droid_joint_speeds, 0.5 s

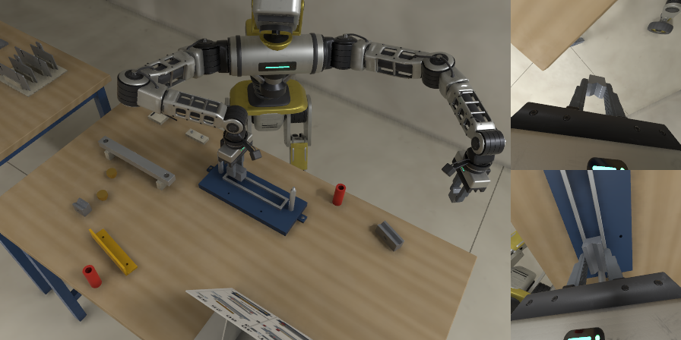R joints 108 43 -107 122 -81 80 23, 359 -144 76, 0 -1 -100, 79 -61 0, 30. L joints 111 54 -117 55 106 -88 89, 518 482 112, 0 0 -100, -100 -2 0, 30. Torso joints 362. Base. Camera 1230 -164 1119, -64 6 -77, 7 100 1

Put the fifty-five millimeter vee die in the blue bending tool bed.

[-0.03, 0.00, -0.02, 0.01, -0.04, -0.03, 0.01, 0.82, 0.00, 0.00, 0.00, 0.00, 0.00, 0.00, 0.00, 0.82, 0.000, 0.000, 0.000, 0.000]
